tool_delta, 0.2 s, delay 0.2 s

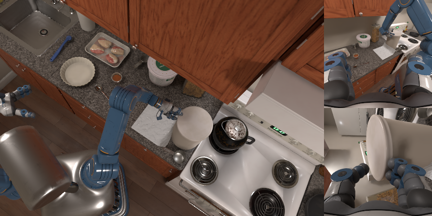R 226 1240 467, 87 36 -34, -33 93 13, 34, tips 0 -29 116, 15 28 117, -15 27 117. L -485 1027 416, 91 25 32, 36 -14 -92, 115, tips 0 72 116, 15 -71 117, -15 -71 117. Camera 1534, 10 92 37, 99 -11 0

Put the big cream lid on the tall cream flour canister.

R500495486496500500485t500509500i500489500m500490500 L500501501500500500500
